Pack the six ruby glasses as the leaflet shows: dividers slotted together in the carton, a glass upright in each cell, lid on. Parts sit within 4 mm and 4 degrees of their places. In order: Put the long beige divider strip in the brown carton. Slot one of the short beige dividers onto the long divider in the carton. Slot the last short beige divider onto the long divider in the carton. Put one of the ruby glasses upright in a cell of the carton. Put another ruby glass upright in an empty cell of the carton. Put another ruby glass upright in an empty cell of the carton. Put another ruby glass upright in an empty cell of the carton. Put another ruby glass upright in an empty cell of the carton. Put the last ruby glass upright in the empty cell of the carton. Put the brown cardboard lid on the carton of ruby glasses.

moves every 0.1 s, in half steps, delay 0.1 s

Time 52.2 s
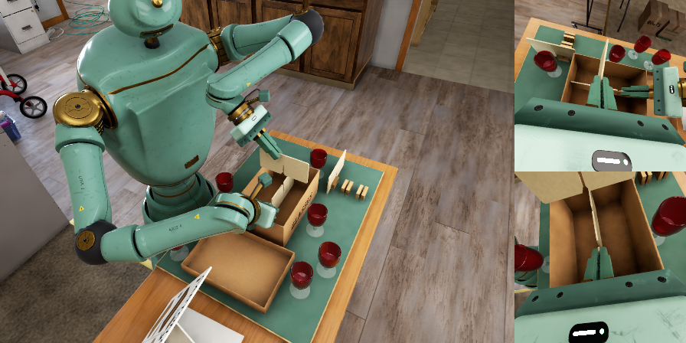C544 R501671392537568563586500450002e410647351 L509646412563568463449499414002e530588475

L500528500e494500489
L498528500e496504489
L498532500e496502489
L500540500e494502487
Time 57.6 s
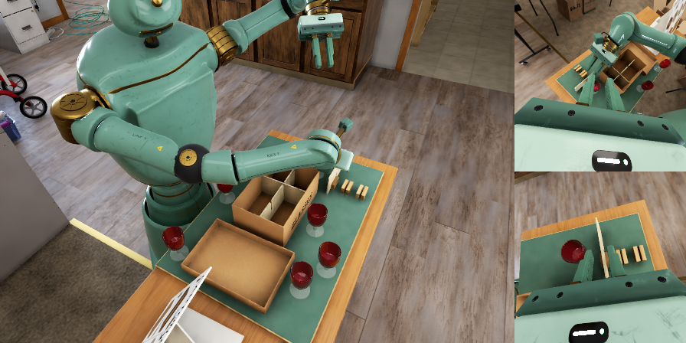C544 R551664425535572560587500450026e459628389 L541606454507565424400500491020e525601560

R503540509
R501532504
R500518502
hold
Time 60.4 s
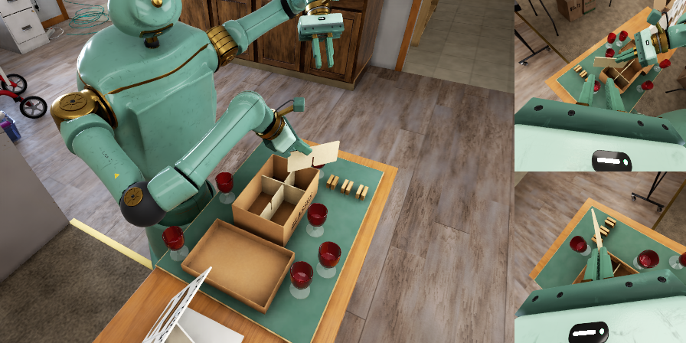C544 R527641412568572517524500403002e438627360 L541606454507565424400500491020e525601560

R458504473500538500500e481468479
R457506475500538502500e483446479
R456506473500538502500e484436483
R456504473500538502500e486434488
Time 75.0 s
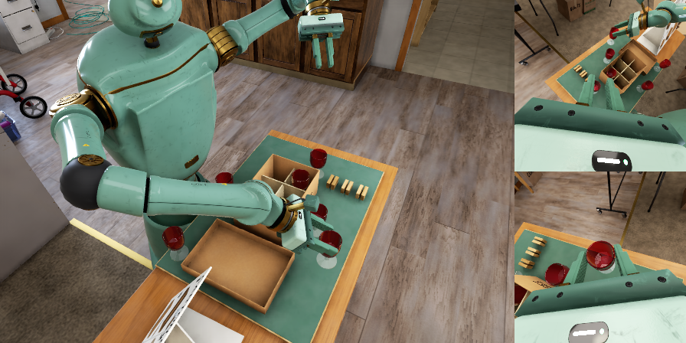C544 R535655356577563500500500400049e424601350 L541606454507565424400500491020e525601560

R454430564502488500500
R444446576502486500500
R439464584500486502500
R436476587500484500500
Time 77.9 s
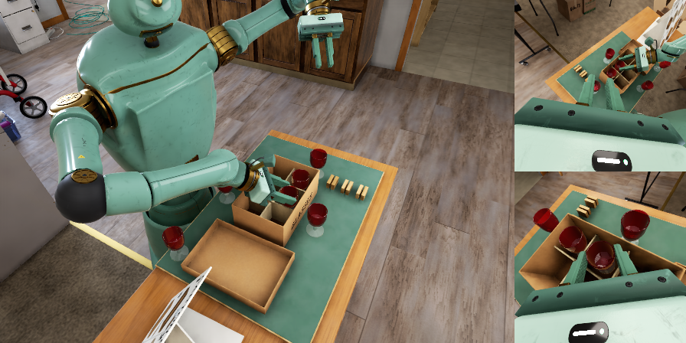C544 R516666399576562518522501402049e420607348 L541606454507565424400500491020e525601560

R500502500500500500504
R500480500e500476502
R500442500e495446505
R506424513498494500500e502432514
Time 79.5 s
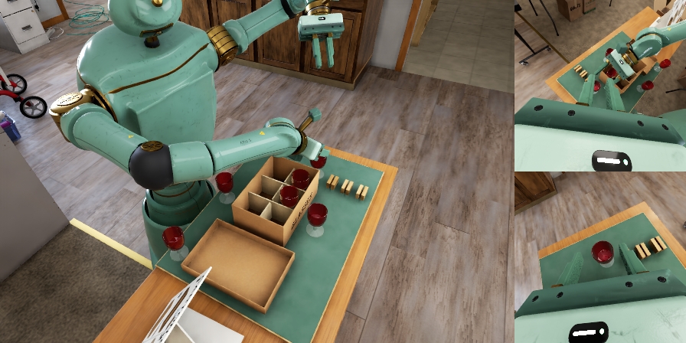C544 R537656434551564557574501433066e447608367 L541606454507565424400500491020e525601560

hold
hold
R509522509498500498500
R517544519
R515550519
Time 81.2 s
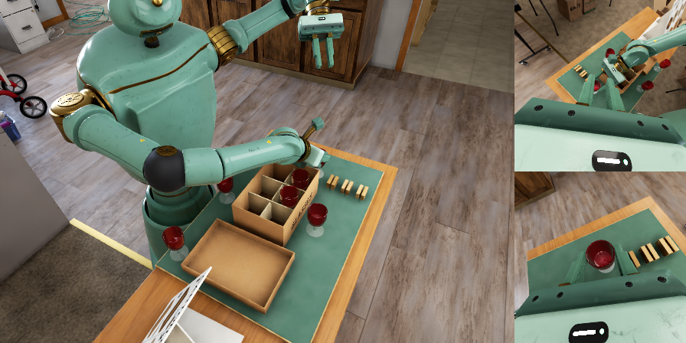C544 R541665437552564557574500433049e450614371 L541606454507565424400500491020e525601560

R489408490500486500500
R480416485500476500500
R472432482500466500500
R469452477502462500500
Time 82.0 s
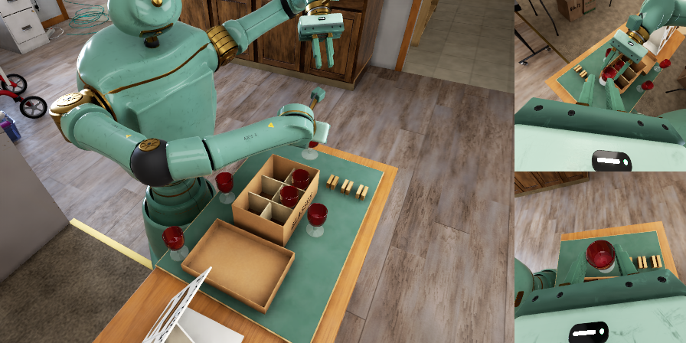C544 R532640430528564572593499464049e447607368 L541606454507565424400500491020e525601560

R467490477500462500500
R467492477500462500500
R467496475500462502500
R467500475500460502500
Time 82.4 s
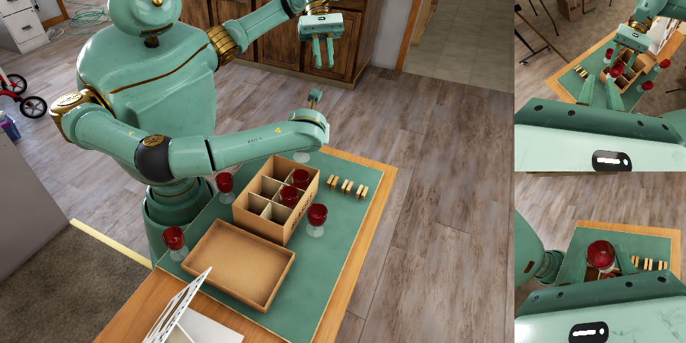C544 R525638425507564577600499492049e449606371 L541606454507565424400500491020e525601560

R470502473500462500500
R471502475500468500500
R475500480500472502500
R485500490
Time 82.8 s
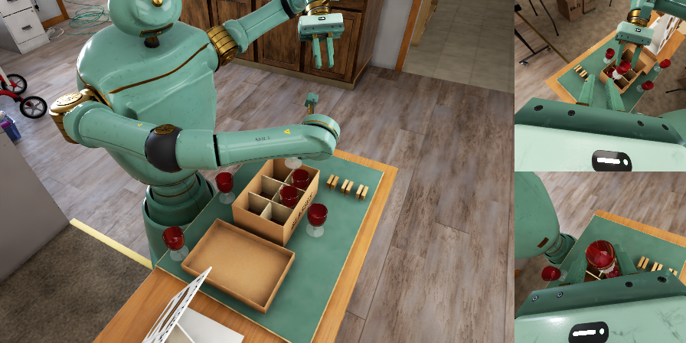C544 R518638419487564576598499518049e453605376 L541606454507565424400500491020e525601560

R494500499500494500500
hold
hold
R500500500
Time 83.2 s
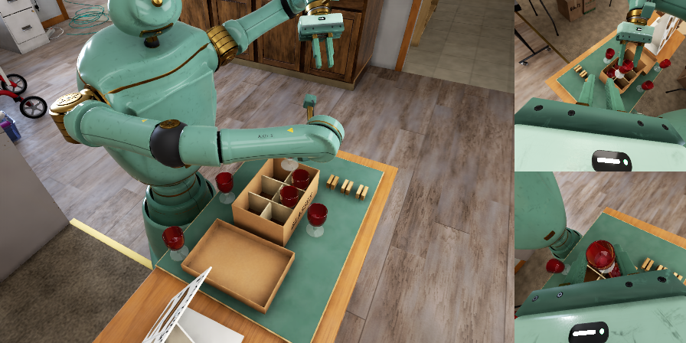C544 R517638418481564575597499525049e455605379 L541606454507565424400500491020e525601560

R500500500
R489508508
R468520521
R457532528498502498500
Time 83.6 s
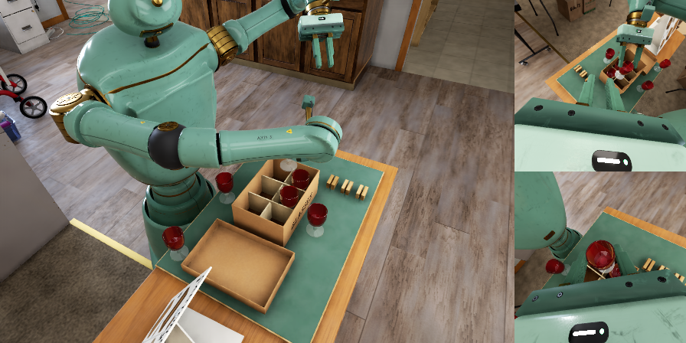C544 R515640420481564574597500525049e454605378 L541606454507565424400500491020e525601560

R464544523
R478554515
R491562507
R498562502
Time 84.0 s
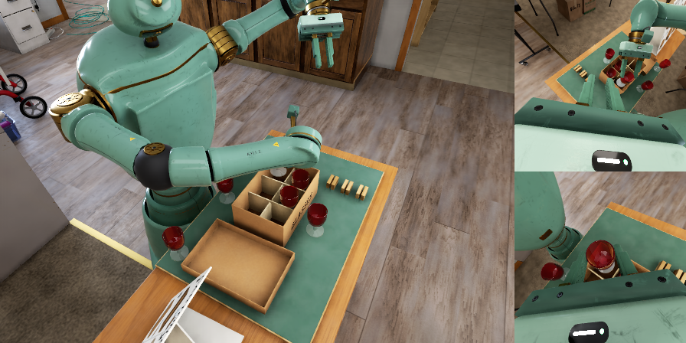C544 R509650424482565574597499525049e448610369 L541606454507565424400500491020e525601560

R498556500
R498544500
R498534500
R500528500
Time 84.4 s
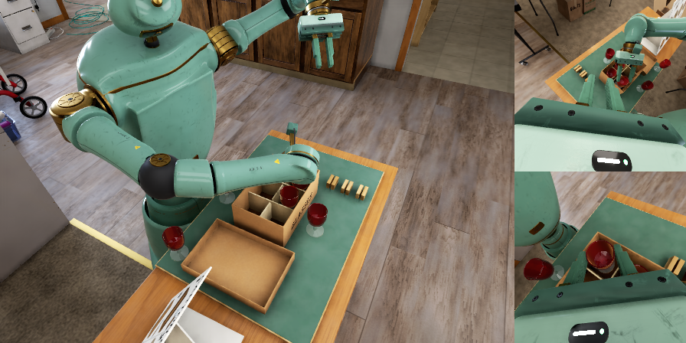C544 R509662424482565574597499525049e448617369 L541606454507565424400500491020e525601560

R500526500
R498520502
hold
hold
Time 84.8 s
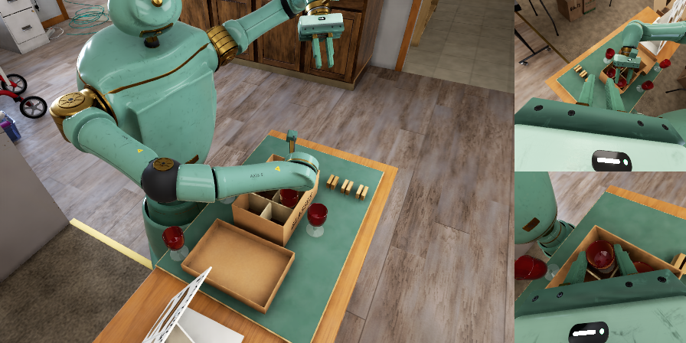C544 R509666424482564574597499524049e448620369 L541606454507565424400500491020e525601560

R498502500500500500514
R500502500500500500504
R500494500e502488500 L499502496500498500540
R500460500 L495516477500492500540
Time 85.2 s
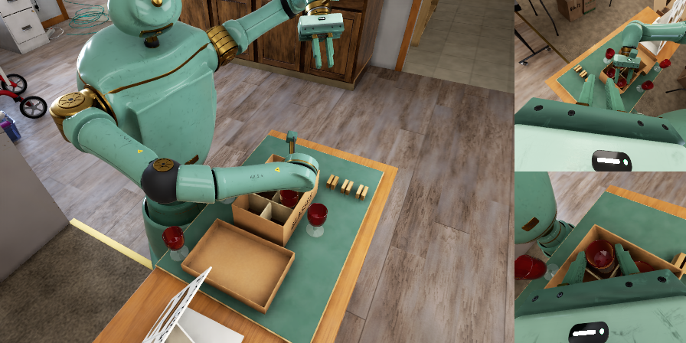C544 R509667424482564574597499524053e448621369 L541606454507565424400500491020e525601560

R496426497 L491532456500486500535
R481416479500510500500 L487544437500478500500
R464426458500520500500 L485554425500474498500
R447454435500528500500 L484558419498474498500
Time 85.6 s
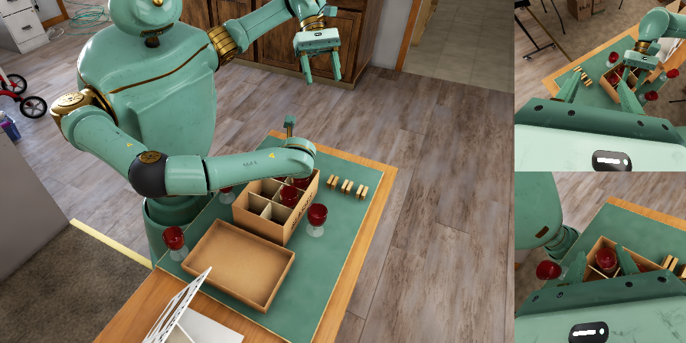C544 R506652421486565575598499519053e445613365 L540614443517565426402500478066e528597556

R437478422500534500500 L484556421498472500500
R434490417502536500500 L485556423498472500500
R432494415502538502500 L485556423498472500500
R434496417500538502500e374494452 L485558423500472500500
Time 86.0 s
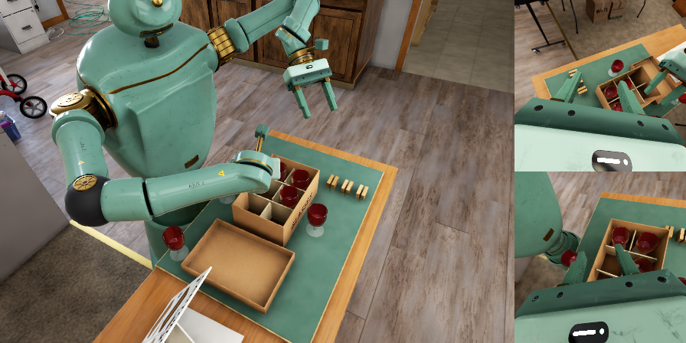C544 R493648404506565576600498494053e423611348 L536627426532565431409500459066e535589538

R434496417500538500500 L485558423500472500500
R434494417500538500500 L485558423498470500500
R436496417500536502500 L485558423498470498500
R436496415500536502500 L485556423498472498500e486504364
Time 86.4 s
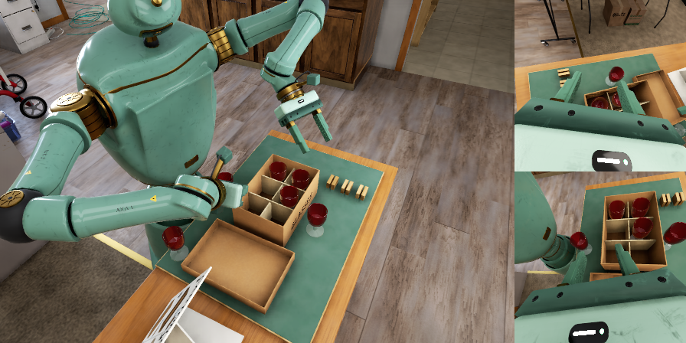C544 R479647386528565571594498465053e395611341 L533640409545565439420500440066e538586511

R436496417502538502500 L485556425498472500500e474510367
R434494417500538500500 L485556425500472500500
R434494415500538500500 L485554429500474500500
R434496413500536502500 L488542444498480498500
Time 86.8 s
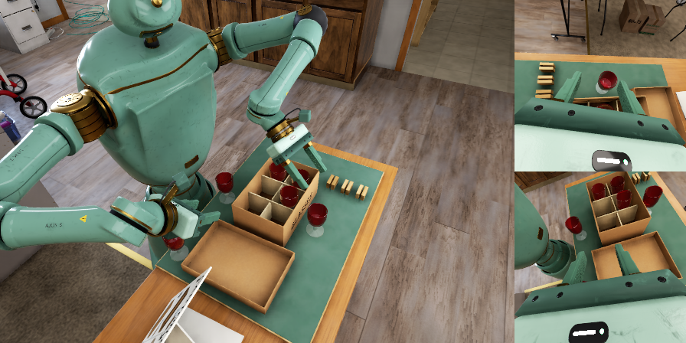C544 R464646368547565560580499440053e370612342 L530652393557565449434500425066e533588482

R434496415500536502500 L492530462498486498500
R434494415500536500500 L495514481500492500500
R436496417500536500500
R447496433500528502500 L500498500
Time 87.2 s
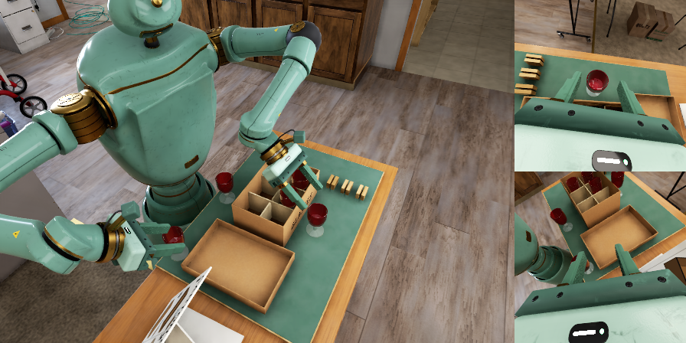C544 R450645349561564546560499420053e351613350 L528658385562564455441500419066e528593469

R463498452498520502500
R482498475
R493498493500502500500
hold
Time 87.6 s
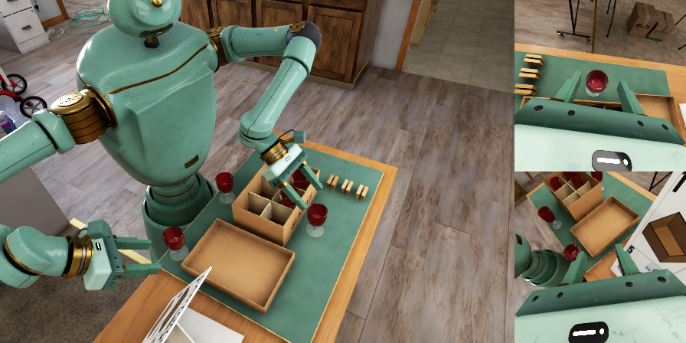C544 R443644340566565537550499413053e343614354 L528658385562564455441500419066e528593469

hold
hold
hold
R502500502 L502498502
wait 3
R500498500 L511522492500500498500
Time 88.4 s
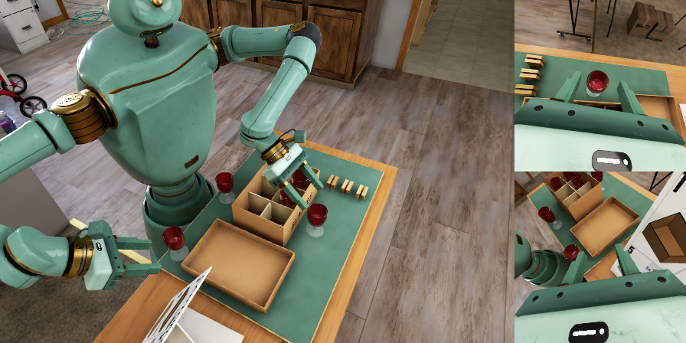C544 R443645340566565538550499413053e343614354 L529658386562564455441500419066e528593469

L523546483
L520552487
L509542493
L502524498
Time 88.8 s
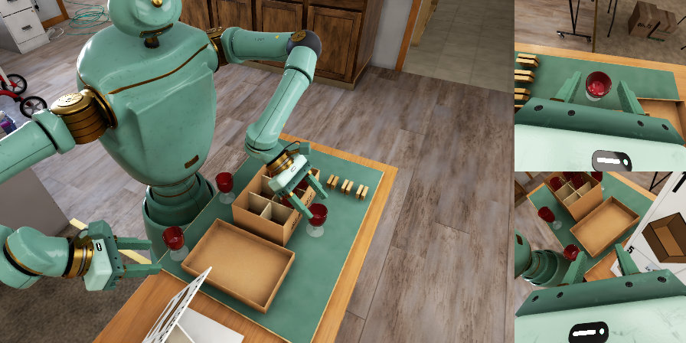C544 R443645340566565538550499413053e343614354 L532665383562564455441501419066e528599467

L500508500
hold
L500500502500500500475
hold
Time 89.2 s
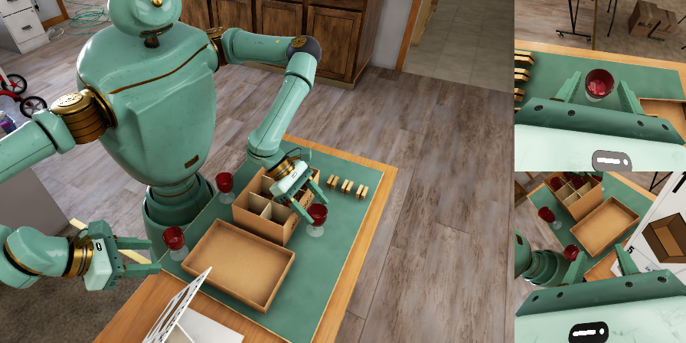C544 R443645340566565538550499413053e343614354 L533669383562564455441500419066e528602466

hold
hold
L498494500
L498472500
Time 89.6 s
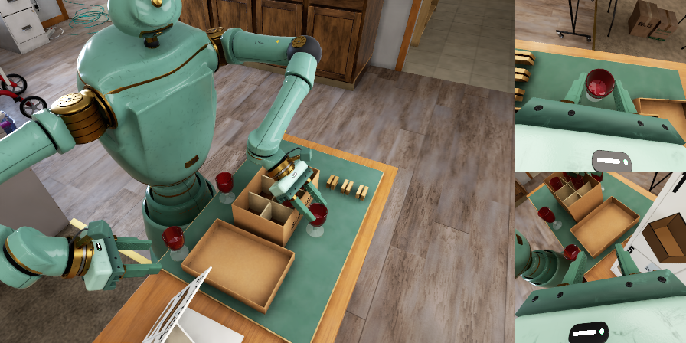C544 R443645340566565538550499413053e343614354 L533669383562564455441500419048e528602466

L498446502500500500490
L497418504500502500500
L493402503500506500500e498440526
L481402507500516500500e502440537
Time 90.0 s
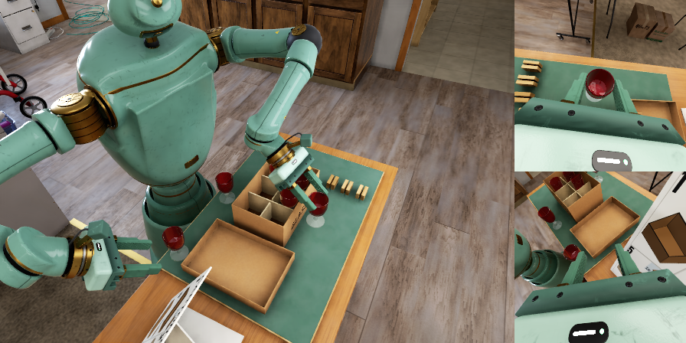C544 R443645340566565538550499413053e343614354 L532655383561564454440500420048e528595469

L468410509500528498500e507452546
L462436512500534500500e515470551
L459462514500538500500e517486547
L457484516500538500500e520500543
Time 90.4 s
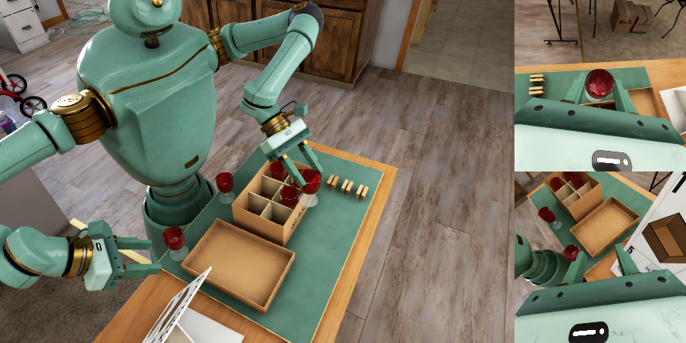C544 R443645340566565538550499413053e343614354 L525639385551564442424501435048e530585478

L455496515500538500500e520506541
L455506515500540500500
L457506516500538500500
L461506514500534502500
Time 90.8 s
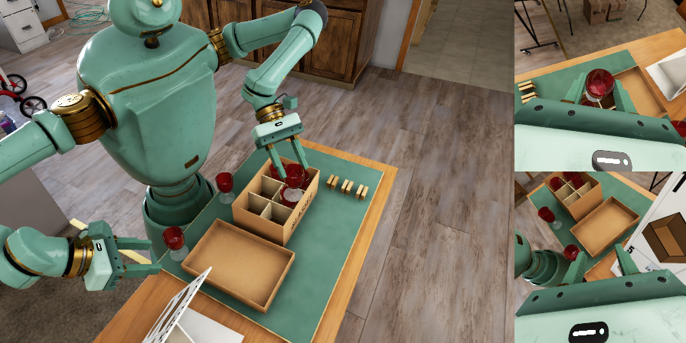C544 R443645340566565538550499413053e343614354 L516638388532564430409501459048e534586487

L468506513500528502500
L481504507500516500500
hold
hold
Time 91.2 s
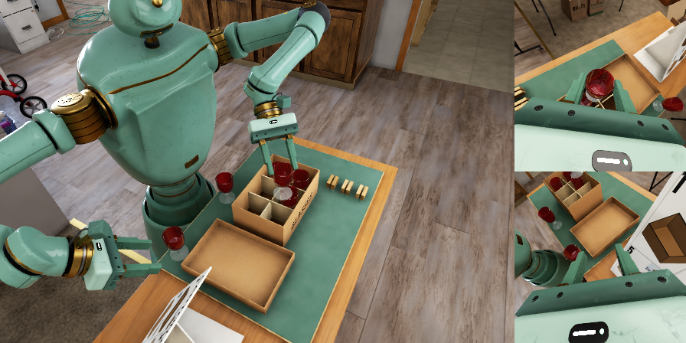C544 R443645340566565538550499413053e343614354 L510639391520564426403501475048e537589492

hold
L489510476
L481524455500500502500
L481540453
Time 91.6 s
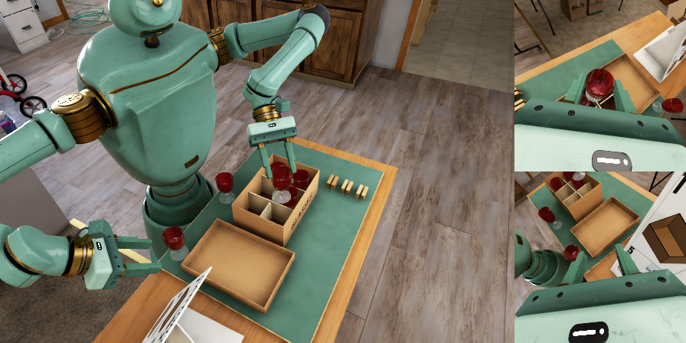C544 R443644340566565537550499413053e343614354 L509641387520564426403501475048e536590489

L487550468e494528461
L494558487e498532473
L496562497e503542482
L500560502e505540491
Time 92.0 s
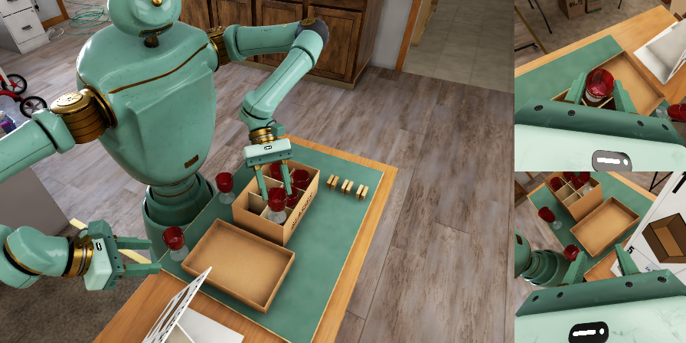C544 R443645340566565538550499413053e343614354 L506653381520564426403500475048e535596480

L500552502
L498540502
L500530502
L500526502
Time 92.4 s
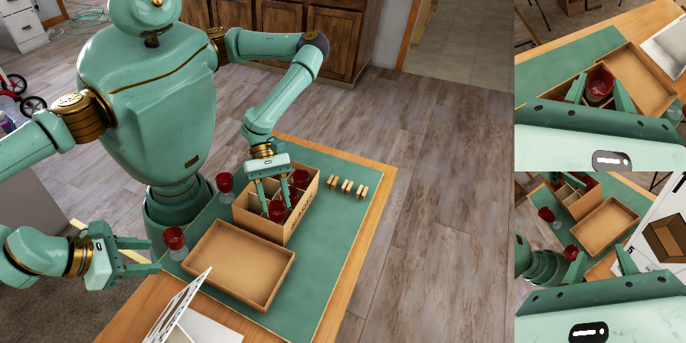C544 R443644340566565538550499413053e343614354 L506663381520564426403500475048e536604478

L500524500
L500514500
L500504502
hold
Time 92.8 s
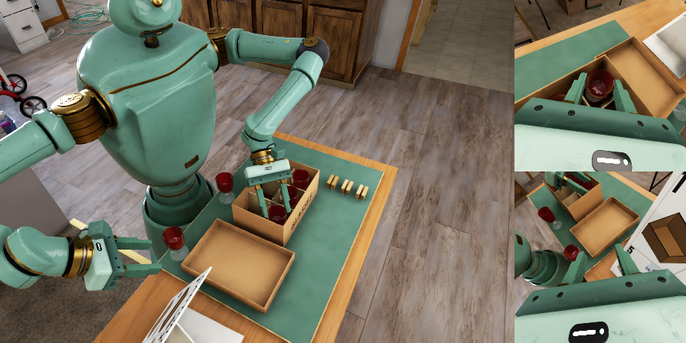C544 R443645340566565538550499413053e343614354 L506668381520564426403500475048e536608477

hold
L500498500500500500514
L500498500500500500505
hold
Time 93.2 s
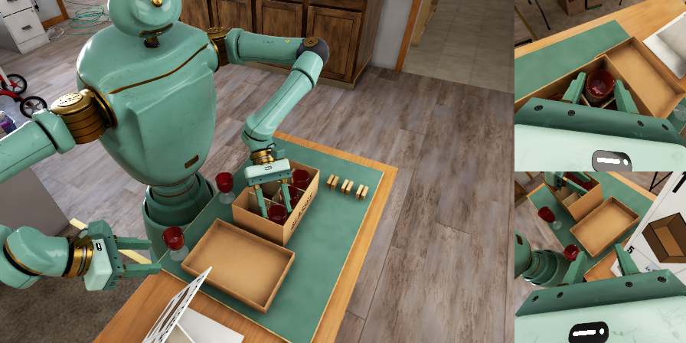C544 R443645340566565538550499413053e343614354 L506668381520564426403500475057e536608478

hold
L500494502
L500466502
L496436499e497452508
L476424496500508500500e491442503
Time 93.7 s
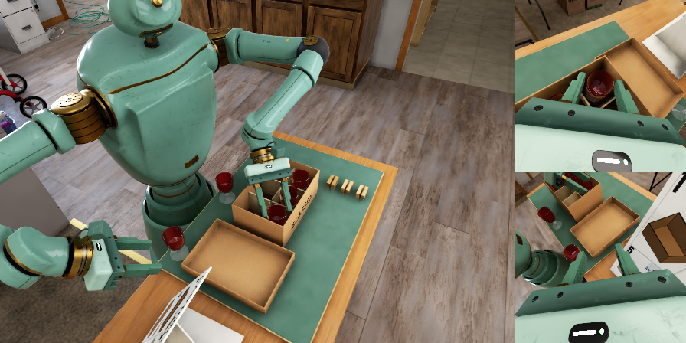C544 R443645340566565538550499413053e343614354 L507665381520564426403500474053e536606478

L453432493500516500513e488452496
L431460487502524500500e486474484
L416488483502530500500e484492471
L408504482502534500500e483504465
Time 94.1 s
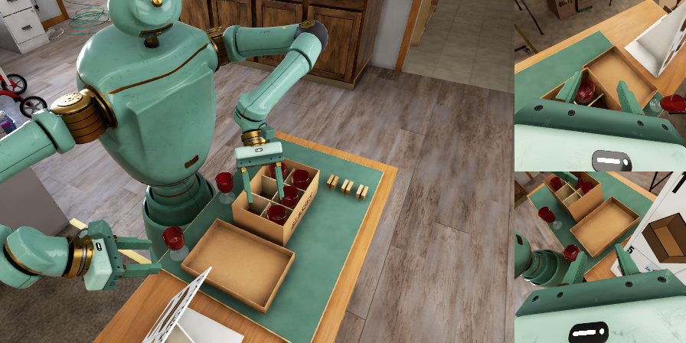C544 R443644340566565538550499413053e343614354 L497651380511564424401500485066e533596477

L407510484500536500500e479506462
L407510486500534500500e479508462
L407510486500534500500e476510460
L407510486502534500500
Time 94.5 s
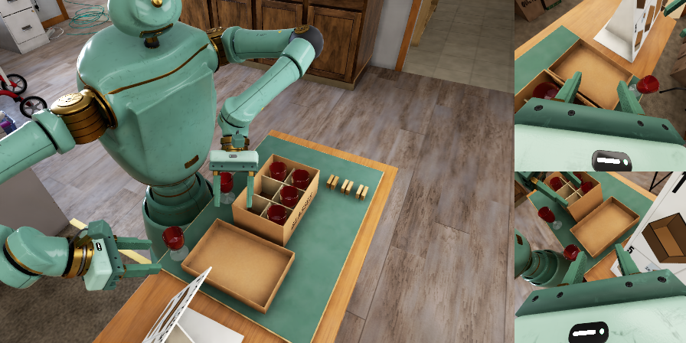C544 R443645340566565538550499413053e343614354 L477653376492565424401500510066e529597469

L407510486502536500500
L405512487500536500500
L409510488500532500500
L425508489500528500500
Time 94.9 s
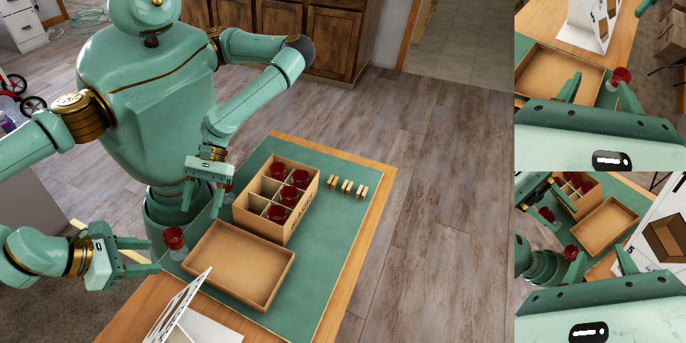C544 R443645340566565538550499413053e343614354 L457656373473566430407500536066e522599460

L445506492500522500500e472496473
L470502497
hold
hold
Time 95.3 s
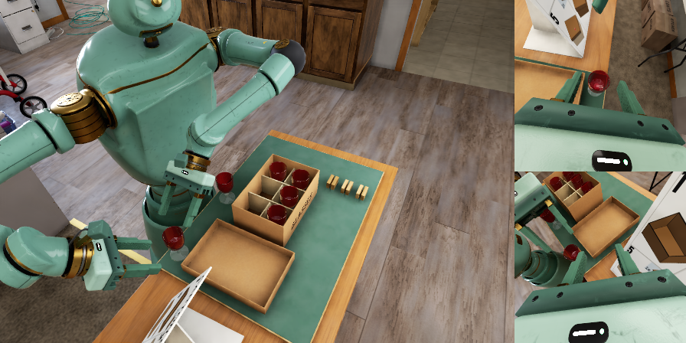C544 R443645340566565538550499413053e343614354 L444657371463566435413501550066e516599454

hold
L492524487502500502500
L486548476
L487554478502500502500
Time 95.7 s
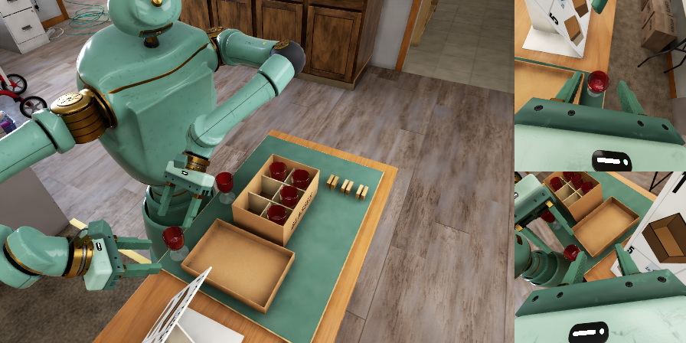C544 R443644340566565537550499413053e343614354 L444659370462566435413500550066e515600453

L494546489
L498526498
L498508502
hold
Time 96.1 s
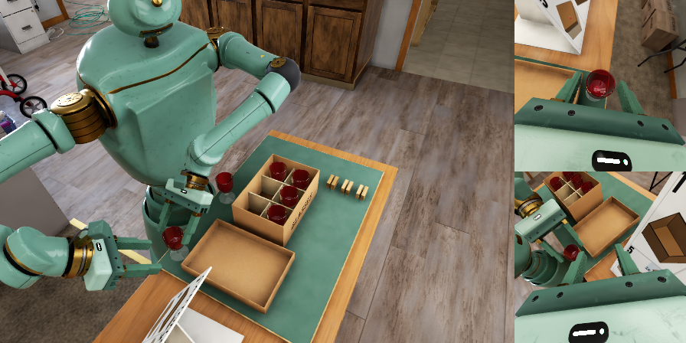C544 R443645340566565538550499413053e343614354 L442669367462566436413498550066e513609449

L500500502500500500475
hold
hold
hold
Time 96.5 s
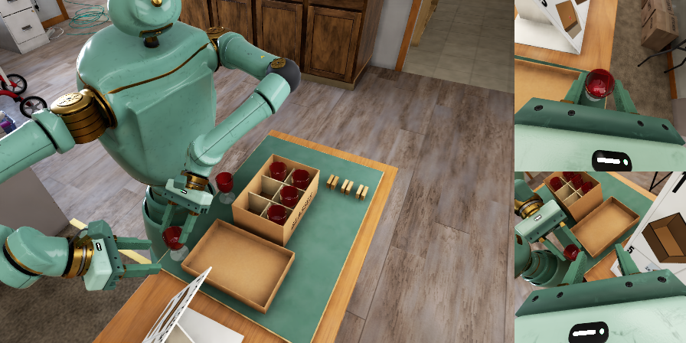C544 R443645340566565538550499413053e343614354 L442669367461566436413498550049e513609449

L500496500
L500474500e500476502
L502448502500502500490e497454504
L509426507500506500500e505434517
L523414512500510500500
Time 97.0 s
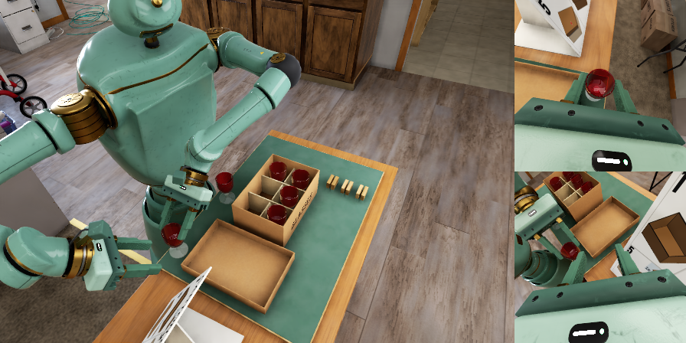C544 R443645340566565538550499413053e343614354 L442664367461566436414498550049e513604450

L545418521500518500500
L563430528500526500500
L578446534500532500500
L583462539500536502500
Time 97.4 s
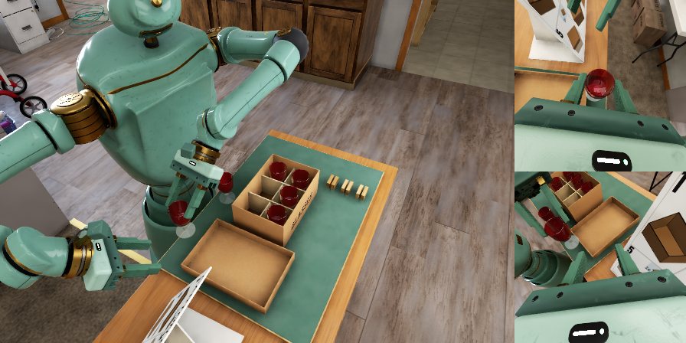C544 R443644340566565538550499413053e343614354 L451647371454567441420499561048e520593459

L587474542500538502500
L587484542500538500500
L587492540500538500500
L587496540500538500500
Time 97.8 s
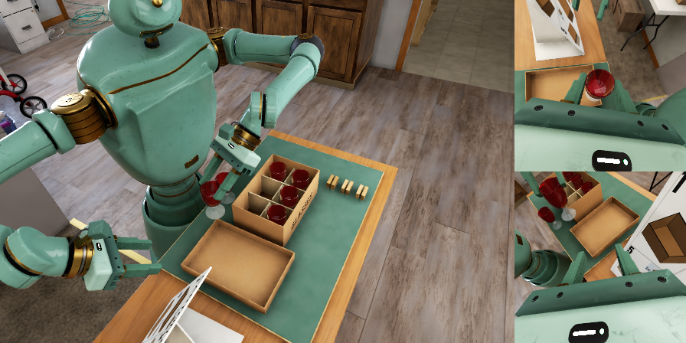C544 R443645340566565538550499413053e343614354 L470640379440566455439499580048e531603471

L589498542500536500500
L589500542502536500500
L579500538502532500500
L562498530500524500500
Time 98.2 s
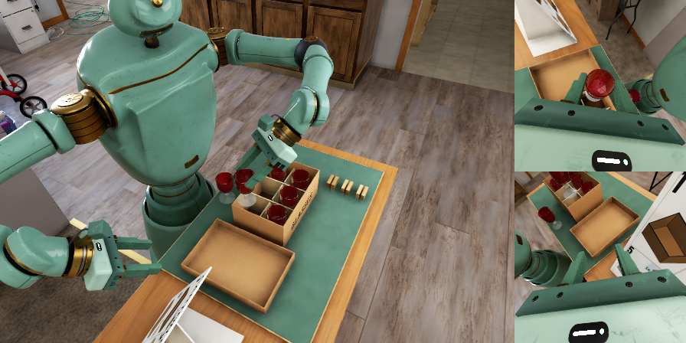C544 R443644340566565538550499413053e343614354 L489640388430566473463499593048e534607475

L534500517500514500500
L511500508
hold
hold
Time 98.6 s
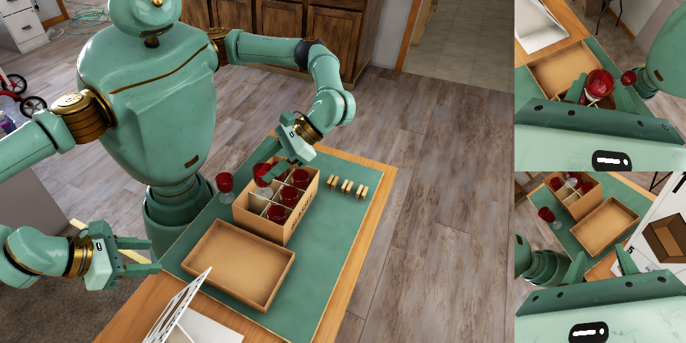C544 R443645340566565538550499413053e343614354 L497639392427566481474499597048e534606474

hold
hold
L500502500
hold
hold
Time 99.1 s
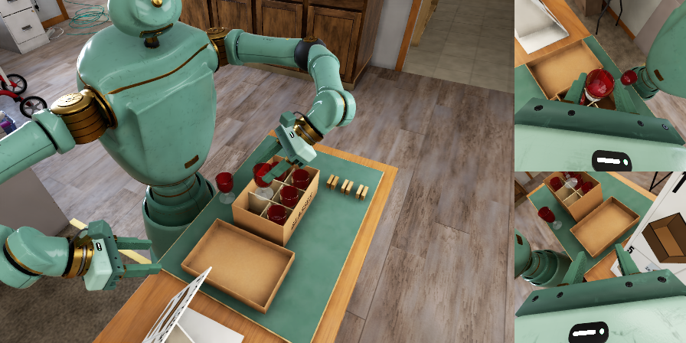C544 R443645340566565538550499413053e343614354 L497640392427566481474498597048e534606474

hold
L474518500
L450540498498502500500
L458558500
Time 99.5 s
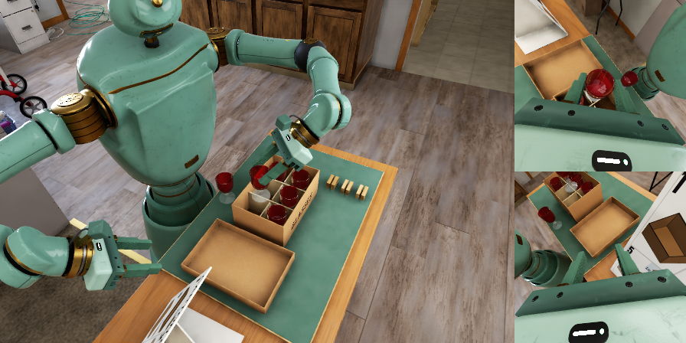C544 R443645340566565538550499413053e343614354 L493643391427566482474498597048e534607474

L482566501
L496570501
L500568500
L500556500
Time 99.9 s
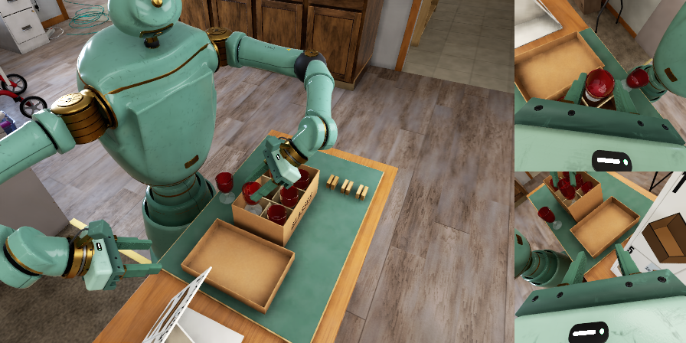C544 R443645340566565538550499413053e343614354 L490657391427565482475499597048e534616474

L498540502
L500532502
L500528502
L500516500
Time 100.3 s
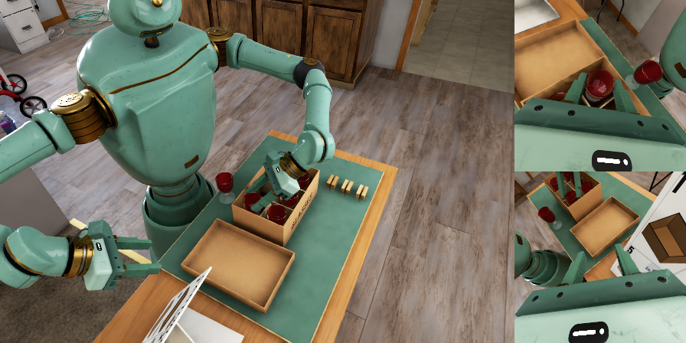C544 R443644340566565538550499413053e343614354 L490667391427566482475499597048e534621474

L500504500
hold
hold
L500500502500500500514
L500500502500500500504
